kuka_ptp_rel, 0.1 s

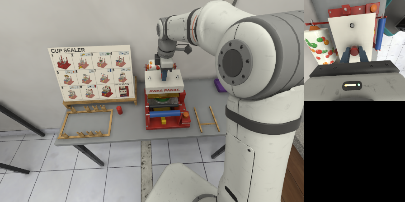R joints -51 27 89 0 63 101, 414 441 272, 0 1 -100, -77 -64 -1, 27. Torso joints 463. Base. Head 36 53. Camera -17 194 736, 48 35 -80, 59 -81 0

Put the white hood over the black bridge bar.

PTP_REL {A1 -0.02, A2 0.23, A3 0.11, A4 0.00, A5 -0.32, A6 0.02}
GRIP(14.4)
